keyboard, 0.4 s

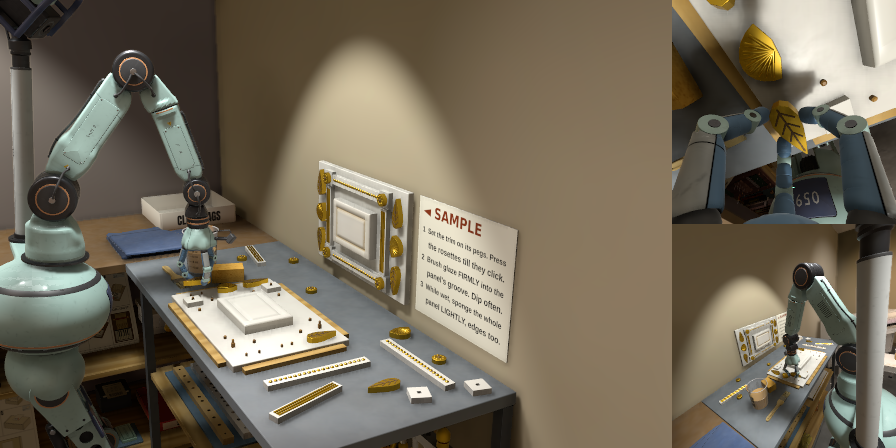R -372 689 1853, 0 100 0, -49 0 -87, 36, tips 0 -26 146, 23 13 146, -22 13 146. Base. Camera 755, 0 27 96, 100 -1 0

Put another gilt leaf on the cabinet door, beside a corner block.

> a4 s3 e1 x15
